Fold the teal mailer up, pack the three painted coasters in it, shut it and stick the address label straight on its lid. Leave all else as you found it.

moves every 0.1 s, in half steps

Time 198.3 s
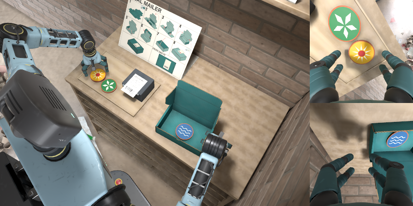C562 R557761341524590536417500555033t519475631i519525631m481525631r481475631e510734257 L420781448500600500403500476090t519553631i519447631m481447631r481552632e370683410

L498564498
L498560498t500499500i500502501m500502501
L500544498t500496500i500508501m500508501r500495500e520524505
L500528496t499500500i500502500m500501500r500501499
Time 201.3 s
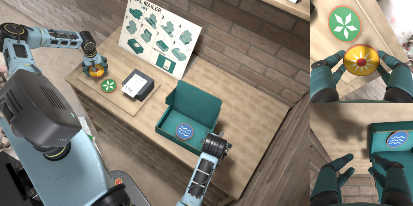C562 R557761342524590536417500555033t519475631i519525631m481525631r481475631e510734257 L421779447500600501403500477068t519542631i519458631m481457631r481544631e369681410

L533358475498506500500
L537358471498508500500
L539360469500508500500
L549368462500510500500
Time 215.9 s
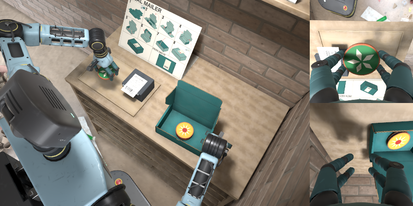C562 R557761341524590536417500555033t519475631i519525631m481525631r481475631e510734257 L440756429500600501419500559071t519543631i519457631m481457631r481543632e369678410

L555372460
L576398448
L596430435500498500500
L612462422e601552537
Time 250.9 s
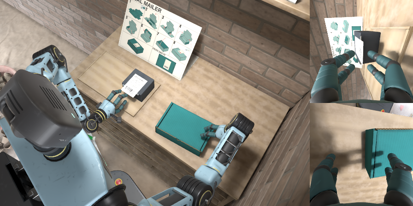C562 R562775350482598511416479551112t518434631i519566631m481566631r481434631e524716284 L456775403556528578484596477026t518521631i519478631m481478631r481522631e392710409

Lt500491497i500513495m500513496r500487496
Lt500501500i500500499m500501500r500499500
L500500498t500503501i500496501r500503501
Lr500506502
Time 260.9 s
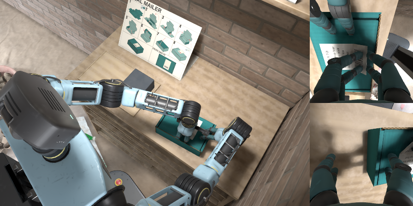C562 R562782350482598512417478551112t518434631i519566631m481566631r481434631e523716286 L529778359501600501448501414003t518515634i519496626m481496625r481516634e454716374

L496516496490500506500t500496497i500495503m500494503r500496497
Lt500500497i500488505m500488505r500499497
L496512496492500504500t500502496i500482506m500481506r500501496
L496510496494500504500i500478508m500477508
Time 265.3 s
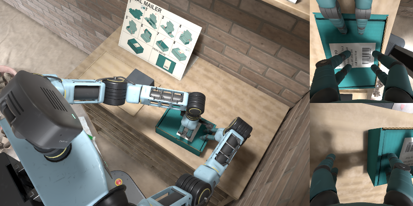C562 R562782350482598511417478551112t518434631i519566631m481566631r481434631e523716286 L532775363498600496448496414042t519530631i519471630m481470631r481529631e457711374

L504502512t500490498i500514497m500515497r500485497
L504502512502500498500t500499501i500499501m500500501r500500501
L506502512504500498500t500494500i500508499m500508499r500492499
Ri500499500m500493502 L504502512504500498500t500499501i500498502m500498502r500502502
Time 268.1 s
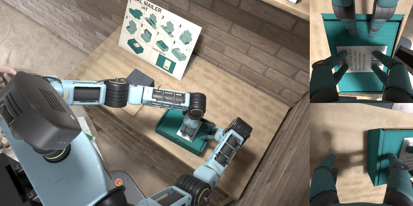C562 R562782350482598512417478551112t518434631i519566632m481566631r481434631e523716286 L535778367501600500448501415057t519533631i519461631m481460631r481533631e460709371

Lt500503500i500492500m500493500r500504500
Lt500503500i500493500m500494501
Lt500505500i500493500m500491500r500506500
Lt500504500i500496500r500504500
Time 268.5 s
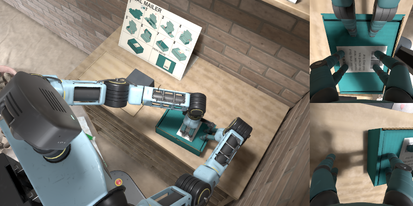C562 R562782350482598512417478551112t518434631i519566631m481566631r481434631e523716286 L535778367500600501448501414066t519536631i519455631m481460631r481536631e460709371

Rm500493502 Lt500506500i500495500m500488500r500506500
Lt500504500i500497500m500488500r500504500
Li500498500m500489500
Li500499500
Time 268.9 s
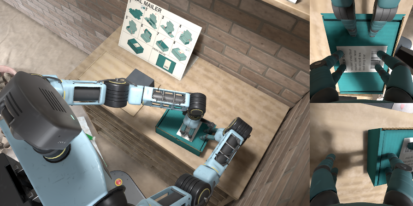C562 R562782350482598512417478551112t518434631i519566631m481566631r481434631e523716286 L535778367500600501448501415073t519542631i519453631m481454631r481541631e460709371

Lt500503500i500498500m500491500r500503500
Rm500494502 L496508504498500502500r500503500
Lt500505500i500495500m500492500r500506500
hold
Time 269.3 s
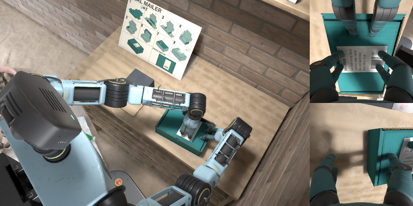C562 R562782350482598511417478551112t518434631i519566631m481566631r481434631e523716286 L535778367501600501448501415075t519545631i519453631m481447631r481544631e460709371

Lt500503500m500503500
Lm500507500
Lt500503500i500491500m500505500r500504500
Lr500503500
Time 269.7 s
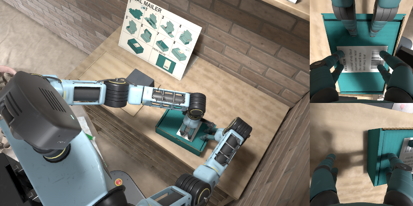C562 R562782350482598511417478551112t518434631i519566631m481566631r481434631e523716286 L535778367501600501448501415078t519548631i519453631m481450631r481548631e460709371

Li500490500
Li500491500
Li500491500
hold
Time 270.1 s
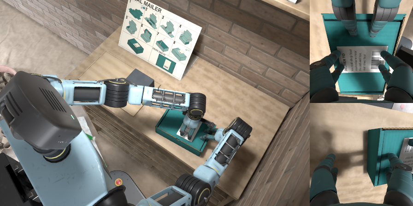C562 R562782350482598511417478551112t518434631i519566631m481566631r481434631e523716286 L535779367501600501448501415088t519550631i519446631m481450631r481550631e460709371

L494506502
Li500498499
hold
Li500500499
R498498500 L494500502i500501500
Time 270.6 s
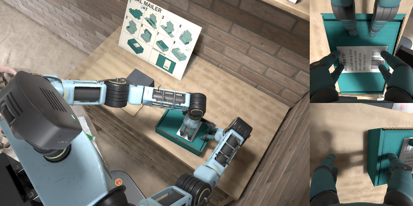C562 R562782350482598511417478551112t518434631i519566631m481566631r481434631e523716286 L535779367500600501448501415089t519550631i519445631m481450631r481550631e460709371

R498472498m500493502 L492474502i500502500m500500501e495494518
R498440492 L486444502i500503501e487494536
R499406476m500497501 L468408503i500503501
R497388458m500503499 L446390504i500503500
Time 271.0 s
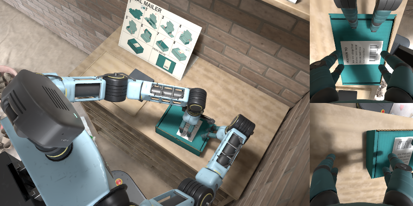C562 R563773348483598511417479551112t518434631i519566631m481561633r481434631e524717282 L533769368500600500448500414086t519550631i519448631m481450631r481550631e457710377

R496390450m500505498 L436392504
R497408454 L438406504i500502500
R499440468m500503499 L456438503
R499470484
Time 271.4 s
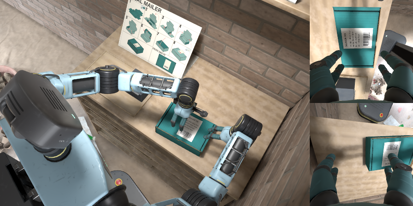C562 R563758341483598511417480551112t518434631i519566631m481565631r481434631e527718275 L524755368501600500448500415084t519550631i519450631m481450632r481550631e450711386

hold
hold
hold
hold
hold
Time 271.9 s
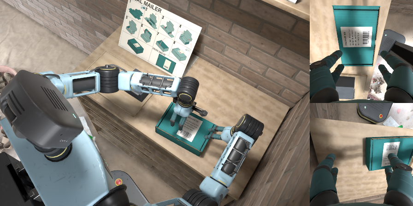C562 R563758341482598511417479551112t518434631i519566631m481566631r481434631e527717274 L524754369500600500448500415084t519550631i519450631m481450632r481550631e450711387

hold
R496498502
L496498500
hold
hold
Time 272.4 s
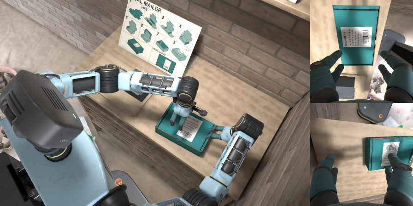C562 R563758341482598511417479551112t518434631i519566631m481566631r481434631e527717275 L523754369500600500448500415084t519550631i519450631m481450632r481550631e450711387

hold
hold
hold
hold
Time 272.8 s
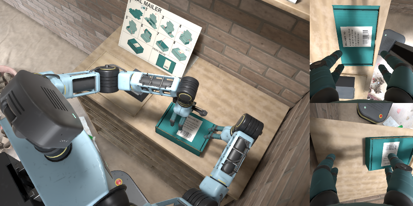C562 R563758341482598511417479551112t518434631i519566631m481566631r481434631e527717275 L523754369500600500448500415084t519550631i519450631m481450632r481550631e450711387

hold
hold
hold
hold
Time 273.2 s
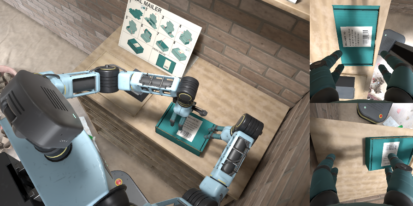C562 R563758341482598511417479551112t518434631i519566631m481566631r481434631e527717275 L523754369500600500448500415084t519550631i519450631m481450632r481550631e450711387

done
